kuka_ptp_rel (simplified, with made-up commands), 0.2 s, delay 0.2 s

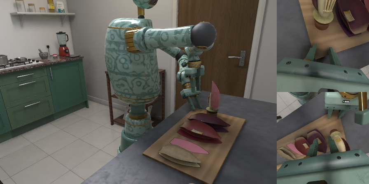R joints 101 35 -112 130 -131 95 -69, 342 -146 166, 11 -10 -99, 69 73 0, 33. L joints 62 20 -105 107 35 -55 68, 365 -71 27, 34 -55 -76, -85 -53 0, 40. Torso joints 416. Base. Camera 177 -1156 512, -14 93 -34, 99 13 -4

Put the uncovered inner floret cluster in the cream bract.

R: PTP_REL {A1 0.78, A2 -4.97, A3 -2.60, A4 -3.76, A5 -3.75, A6 1.09, A7 -0.28}
